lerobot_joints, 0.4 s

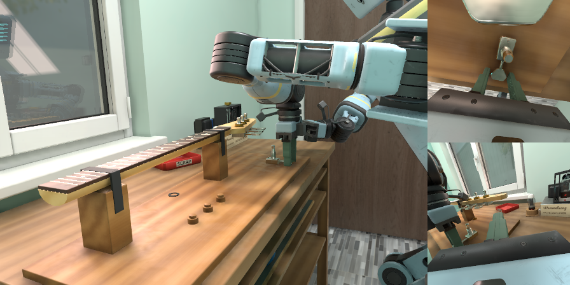R joints 113 57 -121 132 -67 -50 -51, 477 -102 104, 71 69 12, 70 -72 1, 0. L joints 133 20 -107 117 92 -74 -79, 402 41 29, -1 -1 -100, 10 -99 1, 39. Torso joints 302. Base. Camera 8 975 286, 57 -80 -19, -82 -58 -5
{"right_j1.pos": 112.6, "right_j2.pos": 56.6, "right_j3.pos": -121.2, "right_j4.pos": 131.9, "right_j5.pos": -67.1, "right_j6.pos": -49.9, "right_j7.pos": -50.7, "right_grip.pos": 0, "left_j1.pos": 133.3, "left_j2.pos": 20.1, "left_j3.pos": -106.8, "left_j4.pos": 117.0, "left_j5.pos": 92.3, "left_j6.pos": -73.6, "left_j7.pos": -79.0, "left_grip.pos": 36, "t1.pos": 302.5, "forward.pos": 0.0, "left.pos": 0.0, "turn_left.pos": 0.0}

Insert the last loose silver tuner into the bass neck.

{"right_j1.pos": 112.6, "right_j2.pos": 56.6, "right_j3.pos": -121.2, "right_j4.pos": 131.9, "right_j5.pos": -67.1, "right_j6.pos": -49.9, "right_j7.pos": -50.7, "right_grip.pos": 0, "left_j1.pos": 133.3, "left_j2.pos": 20.0, "left_j3.pos": -106.6, "left_j4.pos": 116.8, "left_j5.pos": 92.5, "left_j6.pos": -73.8, "left_j7.pos": -79.2, "left_grip.pos": 0, "t1.pos": 302.5, "forward.pos": 0.0, "left.pos": 0.0, "turn_left.pos": 0.0}
